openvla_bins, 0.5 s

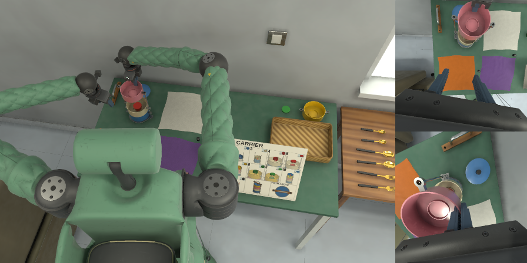R -323 -257 1860, 5 51 86, 29 -83 48, 3. L -428 -136 1644, 14 30 94, 92 32 -24, 56. Base. Camera 1672, -5 -51 -86

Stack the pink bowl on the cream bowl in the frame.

129 132 135 128 128 128 0 128 128 128 128 128 128 130 128 128 128
